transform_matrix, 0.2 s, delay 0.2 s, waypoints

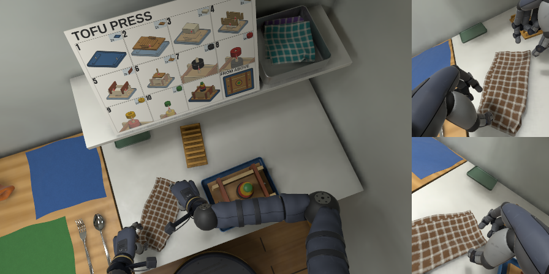R 492 -40 93, 0 21 -98, 100 8 2, 26, tips 15 18 124, 15 76 125, 6 43 74, -10 40 66, -21 39 60. L 420 109 88, -3 -28 -96, -100 4 2, 26, tips 15 -18 124, 15 -75 125, 6 -43 74, -10 -40 66, -22 -39 59. Base. Camera 350 -78 1180, 27 -12 -96, -38 -92 1
right matrix: -0.083 0.997 -0.002 0.492 0.974 0.081 0.209 -0.040 0.209 0.016 -0.978 0.093; gripper: 0.026; thumb: 0.015 0.018 0.124; index: 0.015 0.076 0.125; middle: 0.006 0.043 0.074; ring: -0.010 0.040 0.066; little: -0.021 0.039 0.060
left matrix: -0.032 -0.999 -0.026 0.420 -0.960 0.038 -0.279 0.109 0.280 0.016 -0.960 0.088; gripper: 0.026; thumb: 0.015 -0.018 0.124; index: 0.015 -0.075 0.125; middle: 0.006 -0.043 0.074; ring: -0.010 -0.040 0.066; little: -0.022 -0.039 0.059
base: 0.000 0.000 0.000

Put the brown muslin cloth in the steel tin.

right matrix: 0.091 0.995 0.032 0.480 0.956 -0.097 0.275 -0.031 0.277 0.006 -0.961 0.096; gripper: 0.029; thumb: 0.015 0.016 0.124; index: 0.015 0.077 0.125; middle: 0.006 0.044 0.074; ring: -0.010 0.041 0.065; little: -0.021 0.039 0.059
left matrix: -0.216 -0.972 -0.088 0.444 -0.908 0.233 -0.349 0.121 0.359 0.005 -0.933 0.094; gripper: 0.028; thumb: 0.015 -0.017 0.124; index: 0.015 -0.077 0.125; middle: 0.007 -0.044 0.073; little: -0.021 -0.039 0.060
